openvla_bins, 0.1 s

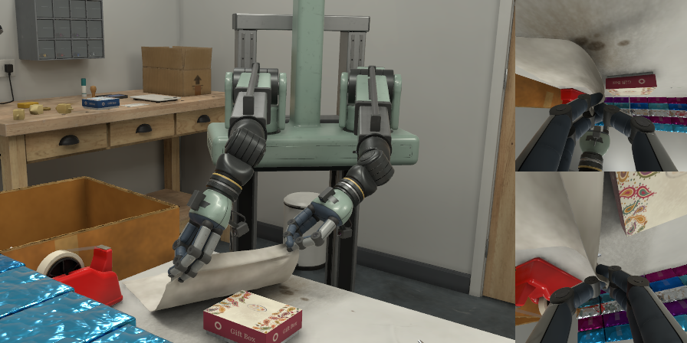R -134 169 1044, -46 86 -22, 57 9 -81, 0, tips 0 3 142, 12 1 147, -12 2 147. L 66 144 1173, -72 61 -33, 55 20 -81, 0, tips 0 -1 141, 12 -5 147, -12 4 142. Camera 1259, 2 -97 -23

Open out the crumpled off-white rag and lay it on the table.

124 131 134 129 130 126 0 128 128 128 128 128 128 128 128 128 124 130 134 129 129 126 0 128 128 128 128 128 128 128 128 128
